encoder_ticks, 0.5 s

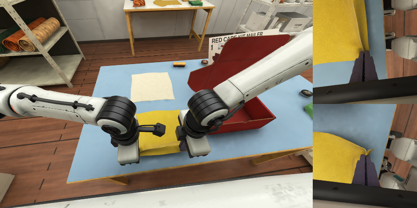R joints 115 29 -127 137 -92 57 10, 276 -123 37, 0 1 -100, -100 -4 0, 2. L joints 81 24 -94 130 79 -89 18, 276 55 37, 0 0 -100, -100 -3 0, 2. Torso joints 324. Base. Head -6 52. Camera 145 -7 486, 62 -6 -78, -10 -100 0
3358,2378,601,3611,998,2701,2158,2,2971,2324,981,3523,2944,1032,2249,2,324,0,0,2048,1984,2636

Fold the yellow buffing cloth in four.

3453,2419,677,3628,1155,2758,2090,1,3038,2318,1069,3539,3067,979,2265,0,325,0,0,2048,1984,2636
